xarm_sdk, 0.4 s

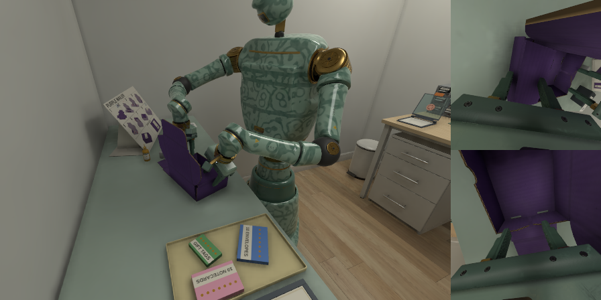R 481 -121 878, 0 0 -100, 100 0 0, 62. L 494 80 876, 7 -49 -87, -1 -87 49, 50. Base. Camera 865 596 1314, -58 -67 -46, -76 65 -1
right.set_servo_cartesian([480.9, -121.4, 878.4, 179.9, -0.1, 90.2])
right.set_gripper_position(481)
left.set_servo_cartesian([493.8, 80.1, 876.0, 150.5, -3.9, 1.4])
left.set_gripper_position(385)
base.move(0.0, 0.0, 0.0)

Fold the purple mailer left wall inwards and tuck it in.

right.set_servo_cartesian([480.2, -122.1, 871.0, 179.7, 0.1, 90.2])
right.set_gripper_position(483)
left.set_servo_cartesian([492.5, 67.1, 862.6, 167.3, -12.3, 1.4])
left.set_gripper_position(383)
